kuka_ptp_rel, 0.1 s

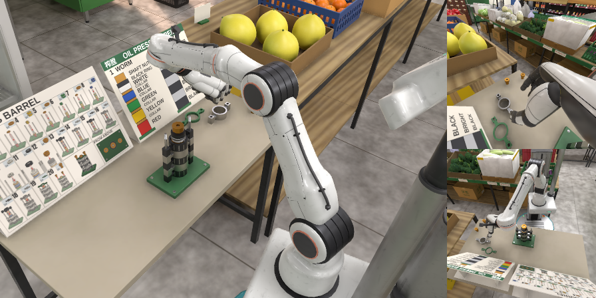R joints 24 32 76 -77 105 122, 552 -434 168, 17 -46 -87, -94 -33 -1, 45, tips 21 20 177, 21 112 178, 9 62 105, -14 57 93, -30 55 85. Torso joints 406. Base. Camera 73 635 959, 27 -69 -67, -91 -41 6

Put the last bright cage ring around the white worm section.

PTP_REL {A1 1.39, A2 2.45, A3 -1.85, A4 0.28, A5 -1.55, A6 0.16}
GRIP(45.3)
